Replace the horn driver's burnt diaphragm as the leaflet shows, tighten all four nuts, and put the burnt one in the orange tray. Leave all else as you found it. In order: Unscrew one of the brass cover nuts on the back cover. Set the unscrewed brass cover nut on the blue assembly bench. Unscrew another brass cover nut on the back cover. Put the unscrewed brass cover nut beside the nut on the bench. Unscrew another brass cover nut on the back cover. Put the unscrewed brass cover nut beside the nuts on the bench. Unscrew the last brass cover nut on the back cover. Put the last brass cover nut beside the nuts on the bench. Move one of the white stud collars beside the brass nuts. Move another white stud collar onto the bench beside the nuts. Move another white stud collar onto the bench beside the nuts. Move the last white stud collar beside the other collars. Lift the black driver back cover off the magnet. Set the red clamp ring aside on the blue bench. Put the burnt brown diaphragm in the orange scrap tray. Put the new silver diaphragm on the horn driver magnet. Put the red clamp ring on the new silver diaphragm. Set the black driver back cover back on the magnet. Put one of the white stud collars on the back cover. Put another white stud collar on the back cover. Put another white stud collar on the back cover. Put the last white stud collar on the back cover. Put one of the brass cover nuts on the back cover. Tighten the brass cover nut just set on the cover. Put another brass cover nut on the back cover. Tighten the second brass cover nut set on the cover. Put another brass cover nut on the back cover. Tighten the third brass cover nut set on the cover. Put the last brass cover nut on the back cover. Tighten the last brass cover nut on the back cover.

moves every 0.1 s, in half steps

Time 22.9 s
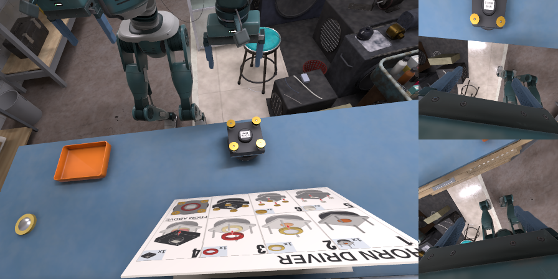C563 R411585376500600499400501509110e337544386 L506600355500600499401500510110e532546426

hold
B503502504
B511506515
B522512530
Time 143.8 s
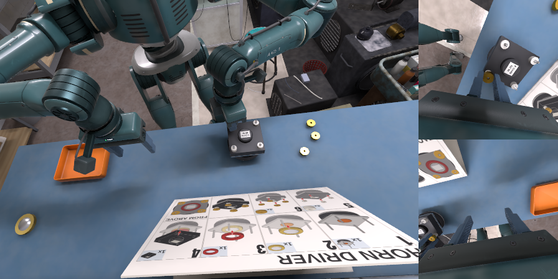C563 R444607299500600500400500493072e370560310 L502626324500600499528499404022e557585375

hold
L500500500500500500500
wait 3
L500500500500500500510
L500500500500500500509
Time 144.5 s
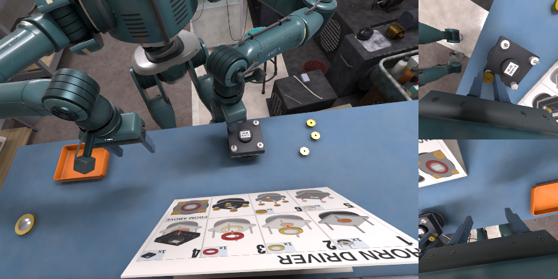C563 R444607299500600500400500493072e370560310 L502626324500600499528499404026e557585375

hold
hold
L500500500500520500500
L500500500500564500500
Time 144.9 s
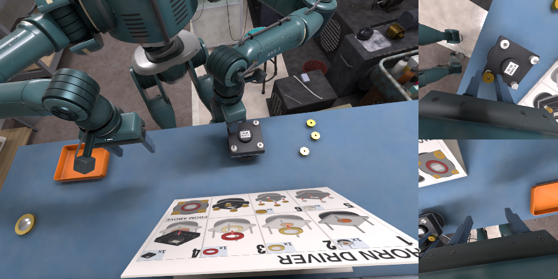C563 R444607299500600500400500493072e370560310 L502626324500600499523499403031e557585375

L500498500500602500500
L500498500500616500500
L500500500500620500500
L500502500500618500500e503488500
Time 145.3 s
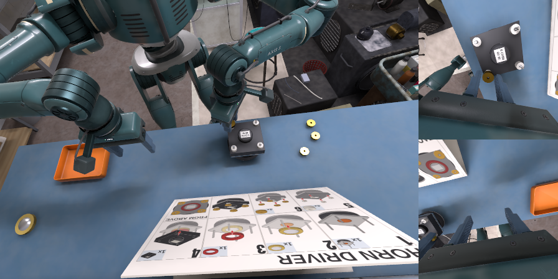C563 R444607299500600500400500493072e370560310 L502626324500600499455499411031e557584375

L500500500502618499500
L500498500502620499500
L500500500500618500500
L500502500500618500500
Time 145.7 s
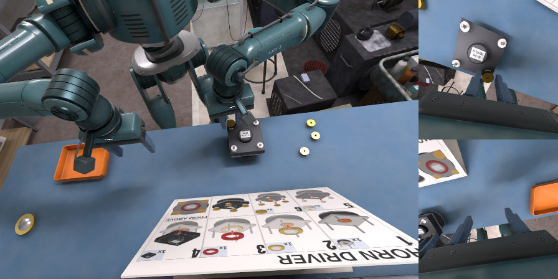C563 R444607299500600500400500493072e370560310 L502626324500600499400500490031e557583375

L501500502499618498500e504486502
L500500500500620500500
L500498500502620499500
L500500500502618499500
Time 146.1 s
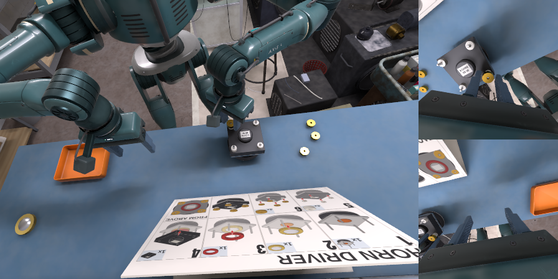C563 R444607300500600500400500493072e370561310 L502626325500600499422500563031e558581375

L500500500500618500500
L500500500500618500500
L500500500500618500500e500492500
L500500500499618498500
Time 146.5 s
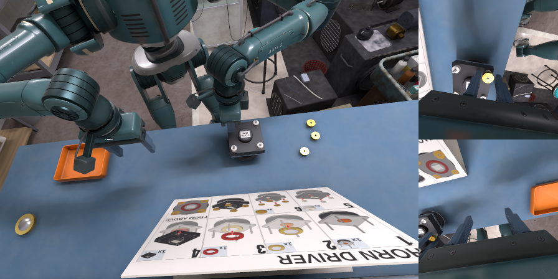C563 R444607299500600500400500493072e370560310 L502626325500600499499501600031e558580375

L500500500499618498500
L500502500500618500500
L500500500500618500500
L502500499500620500500e504488502
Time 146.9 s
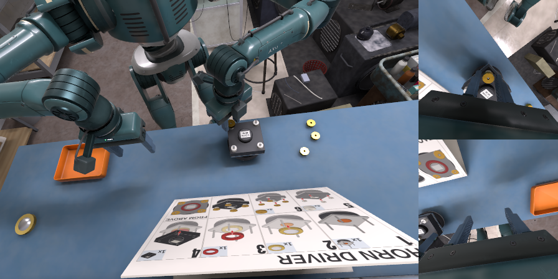C563 R444607299500600500400500493072e370560310 L502626325500600499583501555031e558580375

L500500500502620499500
L500498500500620497500
L500498500500608500500
L501500502500580500500
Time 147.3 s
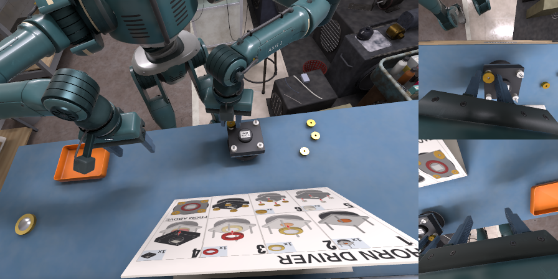C563 R444607299500600500400500493072e370561310 L502626325500600499598499481031e558578375

L500500500500550500484
L500500500500522500500
L500500500500506500500
hold
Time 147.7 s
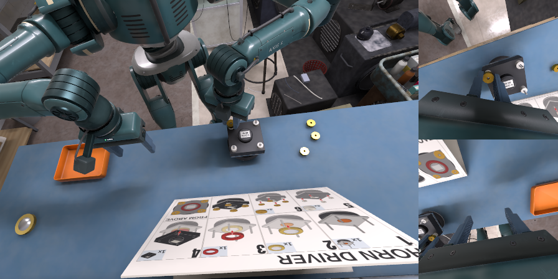C563 R444607299500600500400500493072e370561310 L502626325500600499588499452022e558578375

L500500500500482500500
L500500500500438500492
L500500500498404501500e501498502
L500500500498390501500
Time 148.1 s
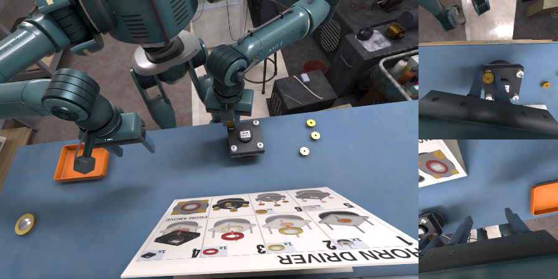C563 R444607299500600500400500493072e370561310 L502626325500600499600500490022e558578375

L500500500500388500500
L500500500500386500500
L500500500498386501500
L500500500498386501500e501500502
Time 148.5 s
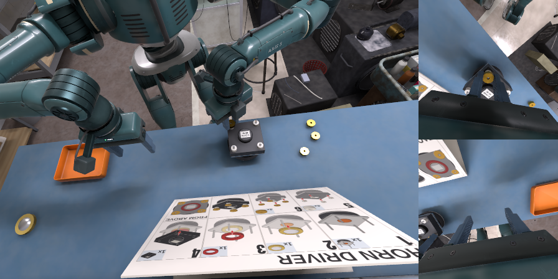C563 R444607299500600500400500493072e370560310 L502626325500600499581500559022e558579375

L500500500498386501500
L500500500500388503500
L500500500500386503500
L500500500498386501500e501502502
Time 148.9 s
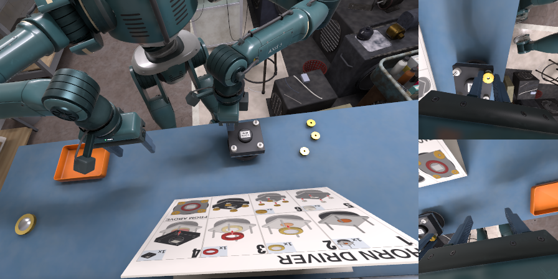C563 R444607299500600500400500493072e370560310 L502626324500600499499501600022e558580375

L501500502500386500500
L501500502500388500500
L501500502500388500500
L501500502500386500500e500502500
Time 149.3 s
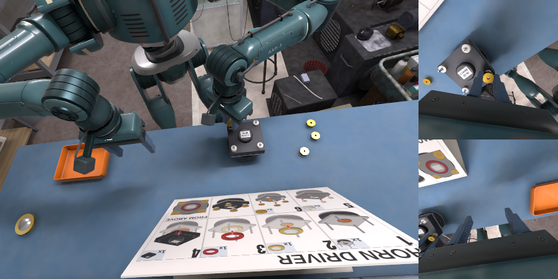C563 R444607299500600500400500493072e370560310 L502626324500600499432501573022e557581375

L501500502498386501500
L501500502498386501500
L501500502500386500500
L501500502500386500500
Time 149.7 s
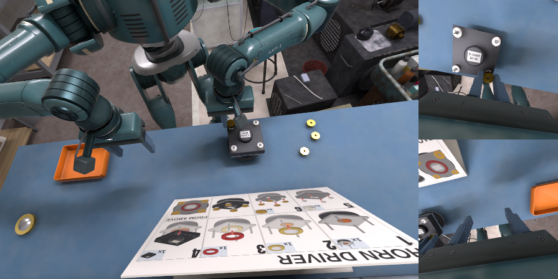C563 R444607299500600500400500493072e370560310 L502626324500600499400500496022e557582375

L498500501500388500500e500502500
L498500501500388503500
L498500501498388501500
L498500501498388501500
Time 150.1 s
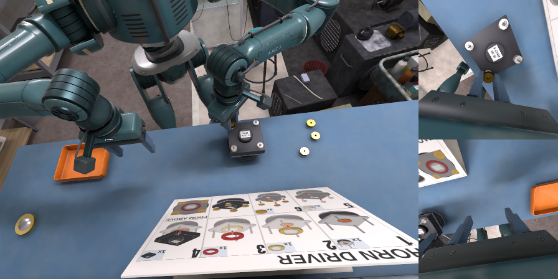C563 R444607299500600500400500493072e370560310 L503626324500600499444499417022e557584375

L498500501498386501500e501504502
L498500501498386501500
L498500501498404501500
L498500501498448501500
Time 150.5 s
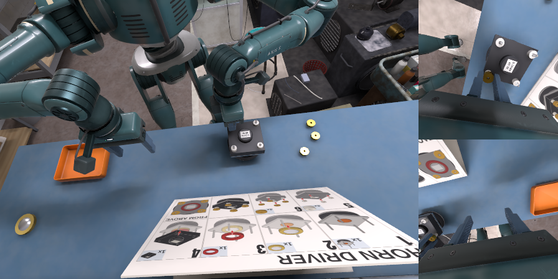C563 R444607299500600500400500493072e370561310 L503626324500600499521499402022e557585375

hold
hold
L498500501500502500510
L498500501500502500509
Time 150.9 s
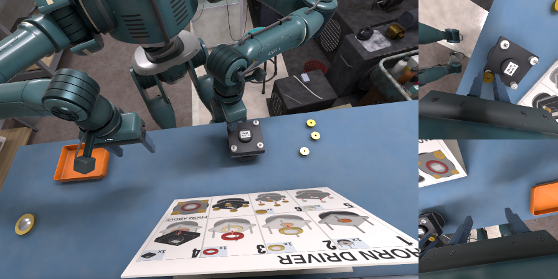C563 R444607299500600500400500493072e370561310 L502626325500600499528499404026e557585375

L500500500
hold
L502500499500502500500
L500500500500540500500
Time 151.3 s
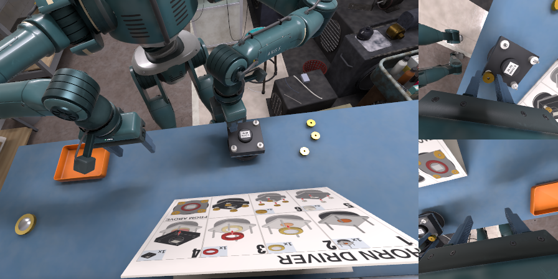C563 R444607299500600500400500493072e370561310 L503626325500600499524499403031e557585375

L500500500500588500500
L500500500500612500500
L500500500500618500500e504486502
L500500500500620500500
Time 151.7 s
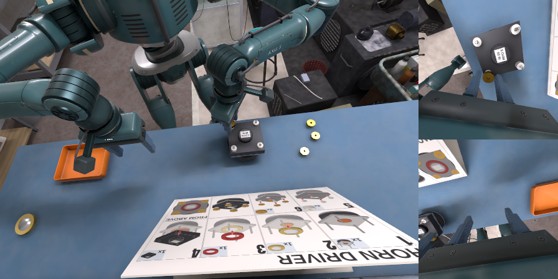C563 R444607299500600500400500493072e370561310 L503626325500600499445499417031e557584375

L500500500502620499500
L500500500502618499500
L500500500500620500500
L500500500500620500500
